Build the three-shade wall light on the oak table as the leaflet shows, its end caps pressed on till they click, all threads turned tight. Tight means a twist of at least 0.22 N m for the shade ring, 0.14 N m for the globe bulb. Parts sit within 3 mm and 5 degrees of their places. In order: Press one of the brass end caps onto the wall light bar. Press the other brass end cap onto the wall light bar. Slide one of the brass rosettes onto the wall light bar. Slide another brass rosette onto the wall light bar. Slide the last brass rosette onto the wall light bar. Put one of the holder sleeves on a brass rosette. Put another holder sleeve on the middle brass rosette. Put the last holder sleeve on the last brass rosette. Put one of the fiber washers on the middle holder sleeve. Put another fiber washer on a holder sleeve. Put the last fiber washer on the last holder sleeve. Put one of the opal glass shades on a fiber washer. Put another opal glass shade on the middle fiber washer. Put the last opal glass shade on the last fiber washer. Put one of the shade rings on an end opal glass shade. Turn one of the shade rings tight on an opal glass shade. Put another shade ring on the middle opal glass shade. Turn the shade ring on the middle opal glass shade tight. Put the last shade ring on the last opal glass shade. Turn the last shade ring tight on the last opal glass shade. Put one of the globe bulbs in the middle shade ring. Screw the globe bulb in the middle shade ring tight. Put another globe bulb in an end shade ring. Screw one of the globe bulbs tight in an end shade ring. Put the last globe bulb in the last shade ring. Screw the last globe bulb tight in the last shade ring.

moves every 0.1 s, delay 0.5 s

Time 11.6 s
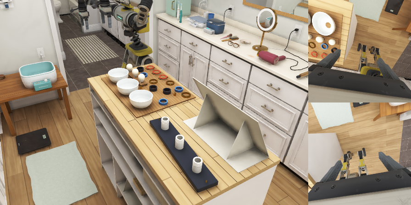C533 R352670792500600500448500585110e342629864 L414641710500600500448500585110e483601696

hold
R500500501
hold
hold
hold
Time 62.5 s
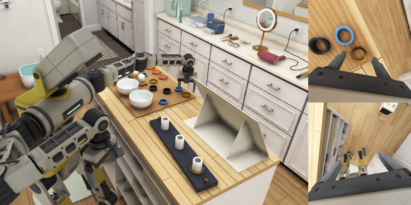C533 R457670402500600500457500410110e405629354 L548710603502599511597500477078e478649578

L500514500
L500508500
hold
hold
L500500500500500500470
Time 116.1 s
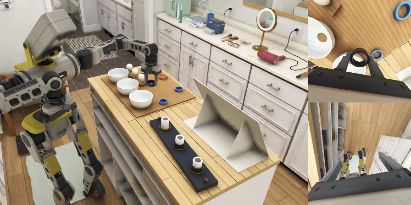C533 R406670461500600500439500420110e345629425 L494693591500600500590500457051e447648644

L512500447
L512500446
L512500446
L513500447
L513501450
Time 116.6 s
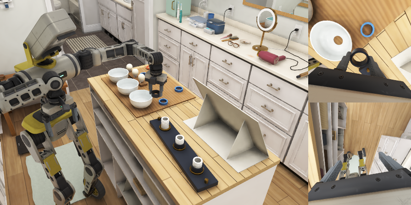C533 R406670461500600500439500420110e345629425 L501693561500600500590500457051e466649623

L511501454
L508501465
L506502478
L504501490
L501500497
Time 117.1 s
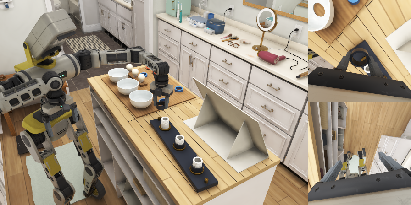C533 R406670461500600500439500420110e345629425 L508693532500600500590500457051e476649596

hold
hold
hold
L501506501
L502511502
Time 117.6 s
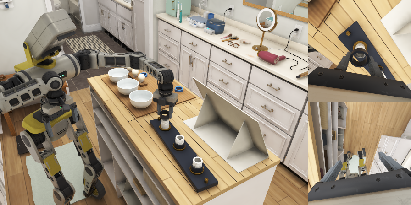C533 R406670461500600500439500420110e345629425 L511694516500600500590500457051e476648578

L502513502
L501512501
L500515500
L500519500
L500520500
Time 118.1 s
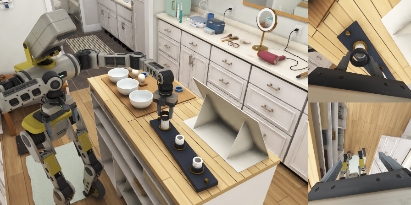C533 R406670461500600500439500420110e345629425 L512696516500600500590500457051e476649578

L500518500
L500514500
L500511500
hold
L500501500
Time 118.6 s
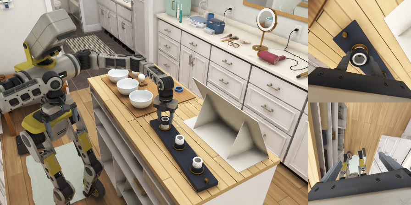C533 R406670461500600500439500420110e345629425 L512705516500600500590500457051e476652579

hold
hold
L500501500500500500510
hold
hold
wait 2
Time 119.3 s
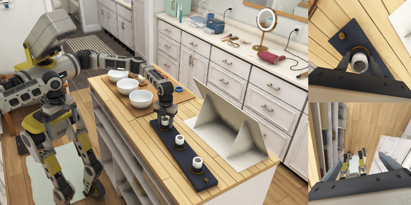C533 R406670461500600500439500420110e345629425 L512710516500600500590500457051e476655579

hold
L500488500
L500476501
L500466504
L499465510501501500515
L497475526502501499500
Re500500500 L494489541503502499500e499492539
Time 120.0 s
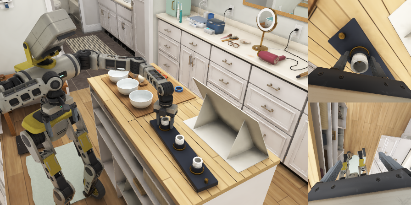C533 R406670461500600500439500420110e345629425 L512710516500600500590500457061e476655579

L494497551503502499500
L493500554503502499500
L493503555503502499500
L493503555503503499500
L493503555504503499500
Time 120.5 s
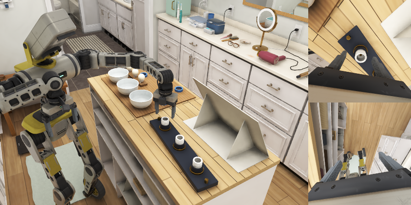C533 R406670461500600500439500420110e345629425 L511695522501600501590499456076e477649584

L493502555504502499500
L493502555504502499500
L493502555503502498500
L493502555503502498500
L494502555504502499500
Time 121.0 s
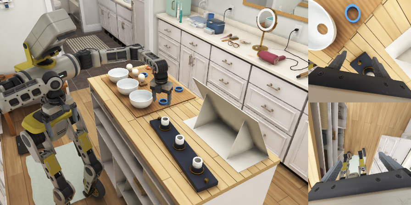C533 R406670461500600500439500420110e345629425 L508695551504600506588499452076e472648611

L494503555504503499500
L493503554503503498500
L493502554503502498500
L493501555503502498500
L494502555504502498500e465501521
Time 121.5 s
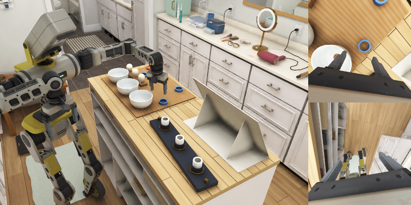C533 R406670461500600500439500420110e345629425 L504696581508599512585499448076e458649633

L494502555504502498500e466503518
L494502554503502498500e466502515
L493502554503502498500
L493504555503502498500
L493505554503503498500
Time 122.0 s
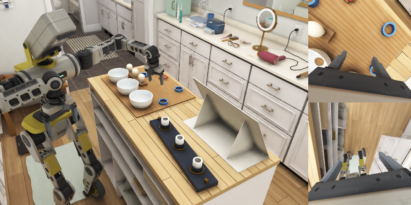C533 R406670461500600500439500420110e345629425 L501698611512598517583499444076e440648649

L494507554503503498500e474501506
L494507554503502498500e478503504
L493508554503502498500e481501503
L493508554504502497500e483502503
L493508554503502497500e486503501
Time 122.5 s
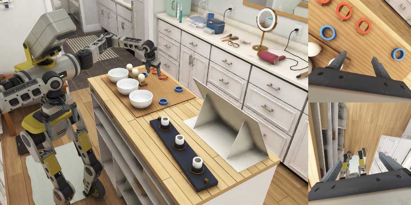C533 R406670461500600500439500420110e345629425 L497699641517596522580499440076e421648657

L494507553503502498500e491503500
L495507551503502498500e495504500
L495506546503502498500e498504500
L495505535502502498500e499505500
L497503523
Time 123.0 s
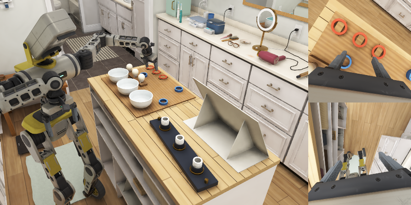C533 R406670461500600500439500420110e345629425 L494703670522594526577500437076e409649659

L499501511501500499500
hold
hold
hold
hold
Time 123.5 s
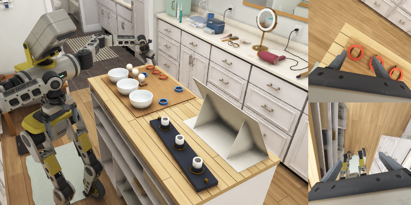C533 R406670461500600500439500420110e345629425 L491707696526592529575500434076e407651659

L501509501
L501517502
L501520501
L501517500
L501510500
